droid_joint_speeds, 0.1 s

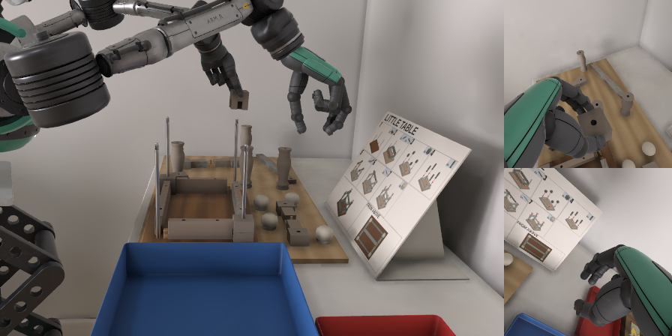R joints 113 78 -86 98 72 -78 40, 544 -435 305, 2 0 -100, 94 -33 2, 31, tips 15 24 124, 24 70 125, 6 70 126, -10 40 66, -21 39 59. L joints 126 8 -107 80 76 -96 145, 599 6 309, 42 -16 -89, -36 -93 0, 37, tips 18 -17 125, 20 -70 126, 4 -69 126, -10 -40 66, -21 -39 60. Torso joints 232. Base. Camera 81 -1121 459, 43 86 -27, 90 -44 4

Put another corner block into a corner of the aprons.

[0.00, 0.02, 0.00, 0.00, 0.01, 0.01, -0.01, 0.68, 0.000, 0.000, 0.000, 0.000, 0.000, 0.000, 0.000, 0.000, 0.000, 0.000, 0.000, 0.000, 0.000, 0.000, 0.000, -0.02, -0.02, 0.00, 0.01, -0.01, -0.01, 0.03, 0.77, 0.000, 0.000, 0.000, 0.000, 0.000, 0.000, 0.000, 0.000, 0.000, 0.000, 0.000, 0.000, 0.000, 0.000, 0.000, 0.000, 0.000, 0.000, 0.00]
